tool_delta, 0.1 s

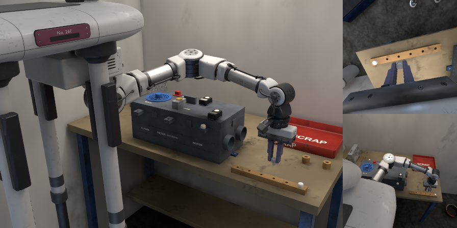R 329 586 1070, -2 100 0, -81 -1 59, 16. Base. Camera 670, -1 37 93, 100 2 0

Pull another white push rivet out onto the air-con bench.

R499463524500499500484 B500500500
